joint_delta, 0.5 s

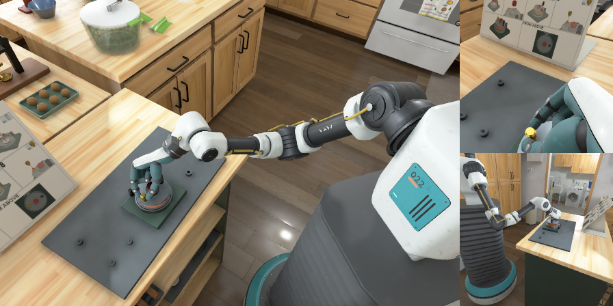R joints 13 30 108 33 -65 54, 552 -314 92, 31 55 -77, 87 -50 0, 5, tips 15 33 125, 16 60 125, 7 45 63, -10 43 56, -22 42 51. Torso joints 365. Camera 505 149 798, -24 -59 -77, -95 31 6

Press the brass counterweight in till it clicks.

R500501501501499501506t500496500i499504500m500499506r500498506l500498505
